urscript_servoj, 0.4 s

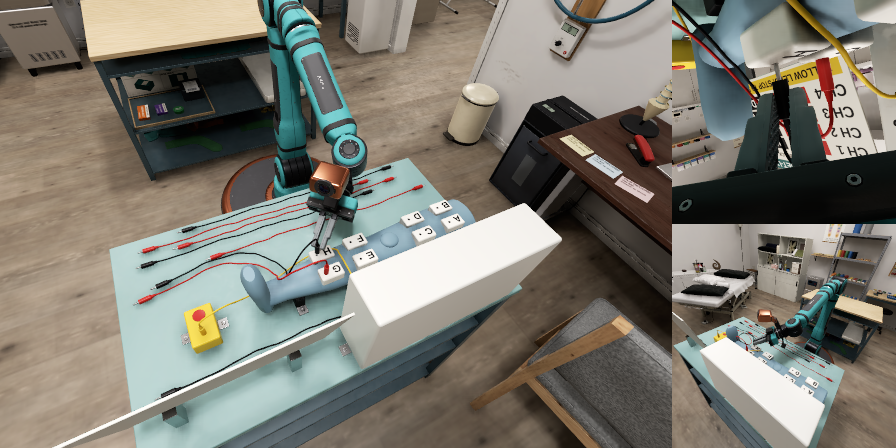R joints 21 -12 122 -74 39 91, 573 -343 985, 41 -80 -43, 89 45 0, 10. Base. Camera 900 -668 1651, -40 47 -79, 69 72 7
servoj([0.3702, -0.2103, 2.1354, -1.2917, 0.6766, 1.5878])
rq_move(232)
set_base([0.000, 0.000, 0.0000])

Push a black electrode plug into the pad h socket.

servoj([0.3707, -0.2042, 2.1532, -1.3167, 0.6697, 1.6215])
rq_move(255)
